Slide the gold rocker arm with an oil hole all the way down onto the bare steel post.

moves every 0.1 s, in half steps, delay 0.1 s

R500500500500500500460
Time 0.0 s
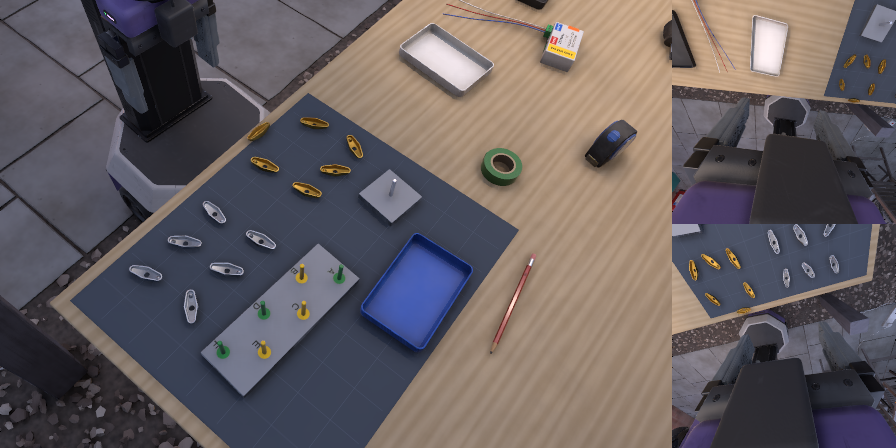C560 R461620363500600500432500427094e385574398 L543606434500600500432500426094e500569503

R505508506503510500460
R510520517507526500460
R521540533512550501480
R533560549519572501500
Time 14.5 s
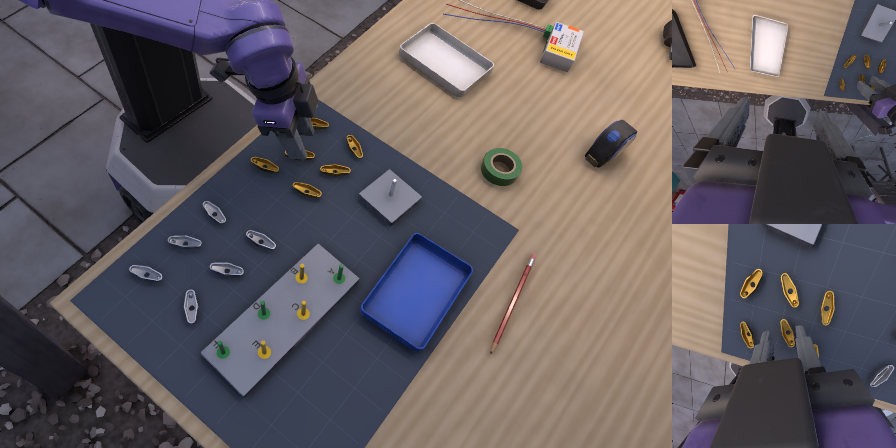C560 R499669380529596501485505401034e402594386 L543606434500600500432500426094e500569503

R501530498
R500526500
R500522500
hold
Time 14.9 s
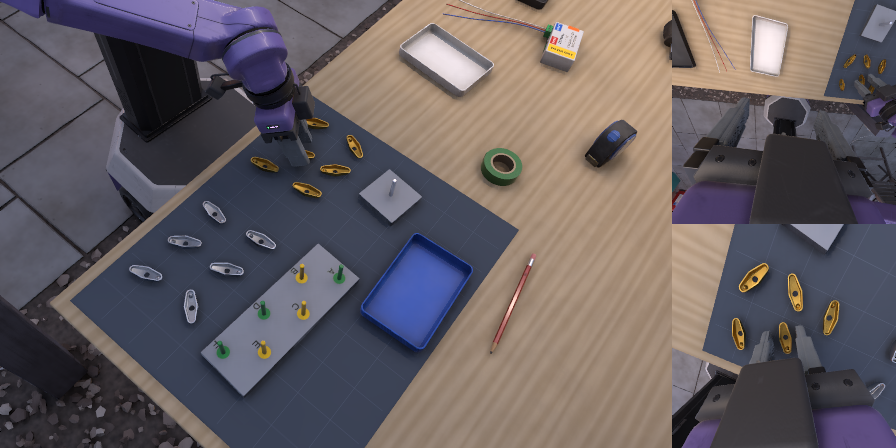C560 R499673380531595498493500400034e402596385 L543606434500600500432500426094e500569503

hold
hold
hold
R500500500500500500466
hold
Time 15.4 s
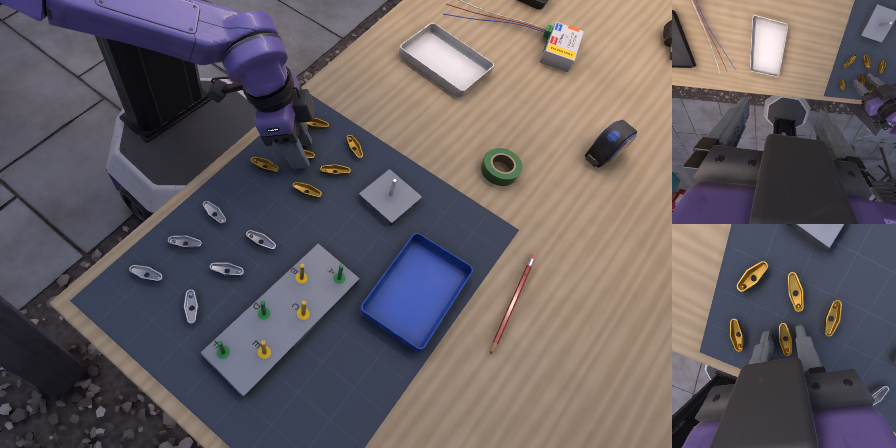C560 R499674380531595498493500400034e402596385 L543606434500600500432500426094e500569503

hold
hold
R500496500500502500500
R500482500500506500500
R501460498500512500500
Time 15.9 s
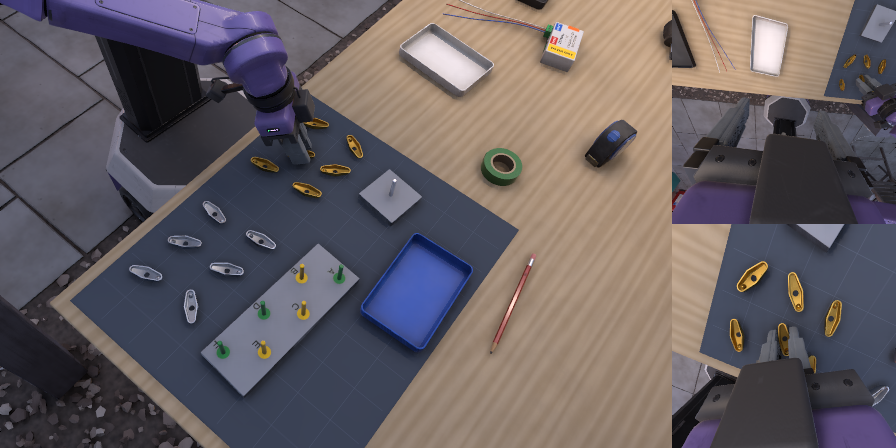C560 R499674380531595498492500400017e402596385 L543606434500600500432500426094e500569503

R509430494500522500500e502470514
R524408488500528500500
R553406472500532500500
R581422458500534500500
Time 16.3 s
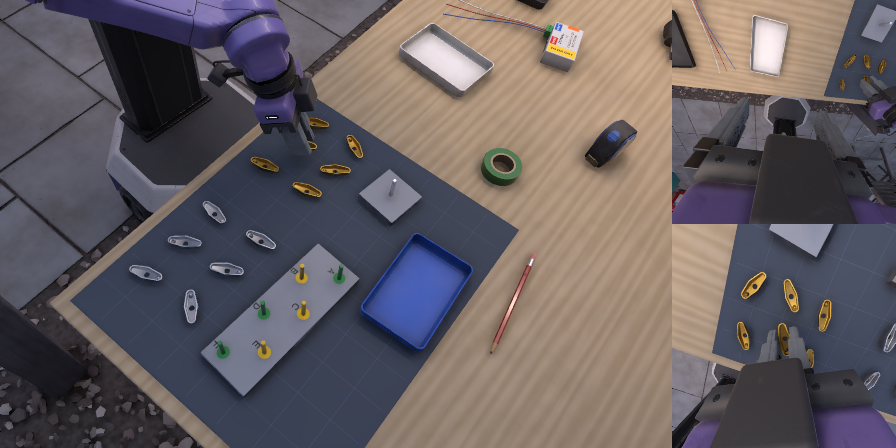C560 R501664378531595494481500402017e404591388 L543606434500600500432500426094e500569503

R605448446500536500500
R617474440500536500500e627532544
R621492438498536499500e637556550
R616504441498534499500
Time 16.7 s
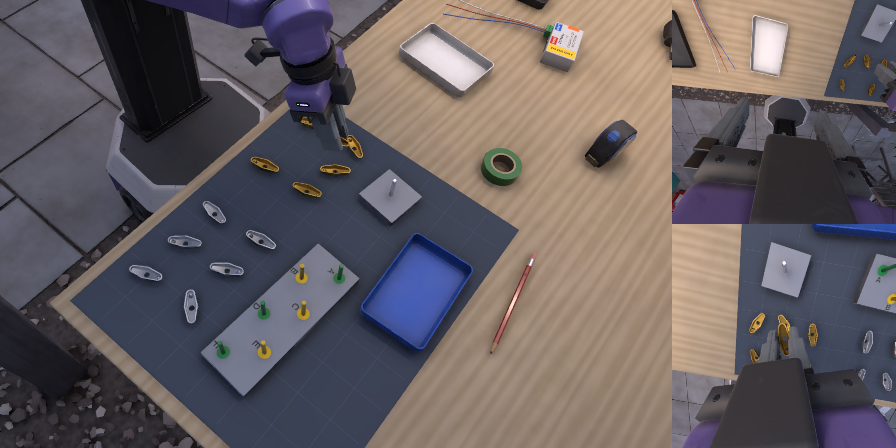C560 R516656370528595490464501407016e422593394 L543606434500600500432500426094e500569503

R599512451498532499500
R576520462498530499500
R549524477497524498500
R528526486497516498500
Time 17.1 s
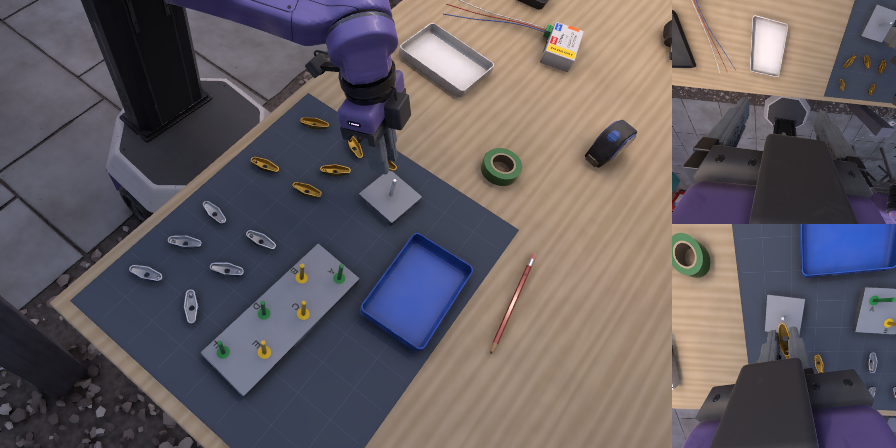C560 R531657363526595485448501414017e441606404 L543606434500600500432500426094e499569503

R513520492
hold
hold
hold
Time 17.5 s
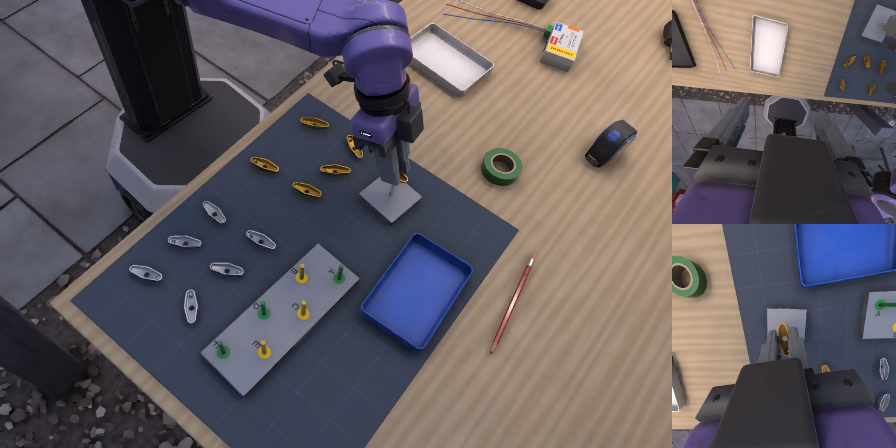C560 R533660361526595483444500417017e443609406 L543606434500600500432500426094e500569503

hold
R502500497
R505500494
R506504495
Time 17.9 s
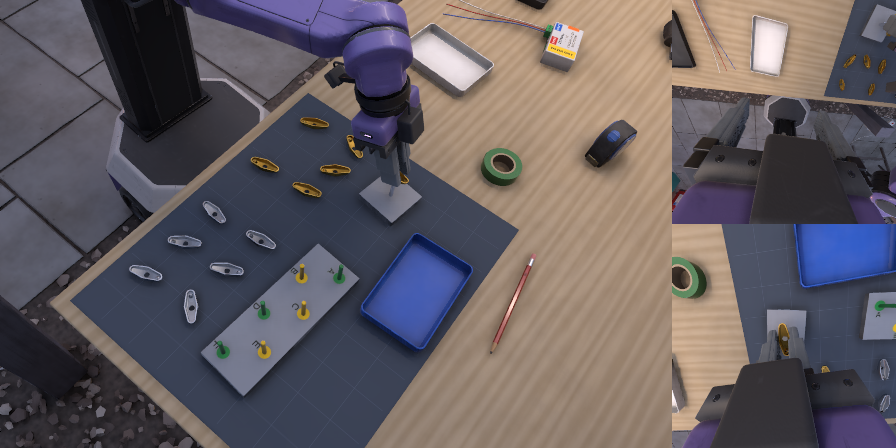C560 R534660361526595483444500417017e444611407 L543606434500600500432500426094e500569503

R504508495
R503512500
R500518500
R498526499
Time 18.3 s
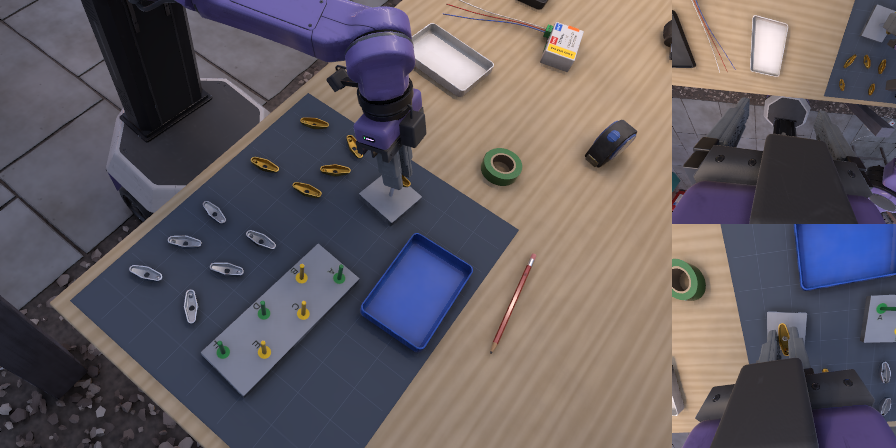C560 R534662361526595483444500417017e446613409 L543606434500600500432500426094e500569503

R498536499
R500542500
R500544500
R500538500
